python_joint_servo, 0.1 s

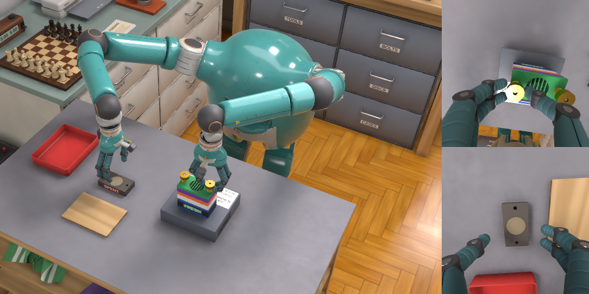R joints 130 86 -95 101 107 -86 49, 515 -310 81, 0 0 -100, 99 -14 0, 78, tips 0 -48 145, 12 47 147, -12 47 147. L joints 149 37 -105 67 128 -87 142, 559 7 169, 0 1 -100, -3 -100 -1, 23, tips 0 21 146, 12 -20 147, -12 -20 147. Torso joints 372. Base. Camera 1637 357 1366, -70 -21 -68, -32 95 3
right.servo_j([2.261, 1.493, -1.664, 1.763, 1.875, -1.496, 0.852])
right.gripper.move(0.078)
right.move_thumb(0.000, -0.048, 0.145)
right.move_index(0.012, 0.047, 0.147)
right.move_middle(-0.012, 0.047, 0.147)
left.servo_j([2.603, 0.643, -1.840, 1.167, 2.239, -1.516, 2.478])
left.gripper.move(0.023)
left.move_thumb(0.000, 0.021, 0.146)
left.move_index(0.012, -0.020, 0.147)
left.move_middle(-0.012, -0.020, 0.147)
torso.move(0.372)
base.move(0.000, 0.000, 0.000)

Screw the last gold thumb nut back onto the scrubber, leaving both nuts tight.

right.servo_j([2.261, 1.491, -1.664, 1.762, 1.875, -1.496, 0.853])
left.servo_j([2.617, 0.638, -1.870, 1.163, 2.265, -1.506, 2.761])
left.gripper.move(0.019)
left.move_thumb(0.000, 0.022, 0.146)
left.move_index(0.012, -0.015, 0.147)
left.move_middle(-0.012, -0.015, 0.147)
